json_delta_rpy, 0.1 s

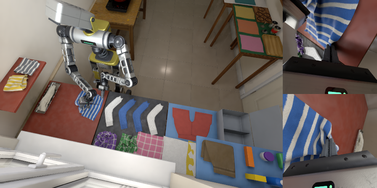R 482 -51 815, 42 -54 -73, 45 -57 69, 2. L 337 89 802, 72 -1 -69, -69 2 -72, 3. Base. Camera 776 557 1980, -43 -9 -90, -25 97 2

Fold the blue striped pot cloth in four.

{"right": {"position": {"x": 2.9, "y": -5.2, "z": 1.3}, "rotation": {"roll": 2.9, "pitch": 2.1, "yaw": 0.1}, "grip": 0.03}, "left": {"grip": 0.00}}
